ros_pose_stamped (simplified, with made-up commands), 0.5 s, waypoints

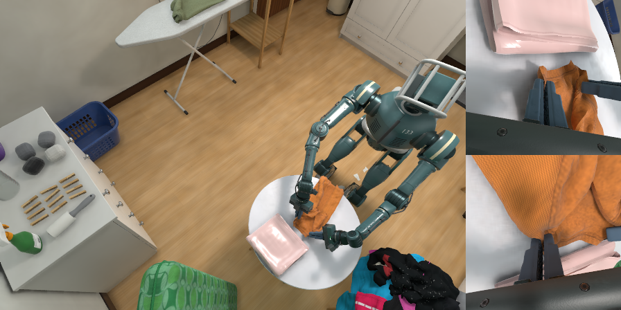R 679 -36 738, 31 32 -89, -7 95 32, 4. L 704 75 746, 36 -65 -66, -45 -75 49, 3. Base. Camera 1215 -14 2134, -34 -33 -88, -73 68 2
right_pose: {position: {x: 0.6789, y: -0.0357, z: 0.7375}, orientation: {x: -0.010, y: 0.973, z: 0.165, w: 0.163}}
right_gripper: {position: 0.0043}
left_pose: {position: {x: 0.7045, y: 0.0754, z: 0.7463}, orientation: {x: 0.898, y: -0.160, z: 0.259, w: 0.317}}
left_gripper: {position: 0.0028}
base: {forward: 0.0000, left: 0.0000, turn_left: 0.000}

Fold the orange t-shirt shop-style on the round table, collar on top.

right_pose: {position: {x: 0.6671, y: -0.0413, z: 0.7877}, orientation: {x: -0.169, y: 0.937, z: 0.235, w: 0.196}}
right_gripper: {position: 0.0064}
left_pose: {position: {x: 0.6908, y: 0.0756, z: 0.7906}, orientation: {x: 0.846, y: -0.293, z: 0.302, w: 0.329}}
left_gripper: {position: 0.0000}
base: {forward: -0.0002, left: 0.0000, turn_left: 0.000}
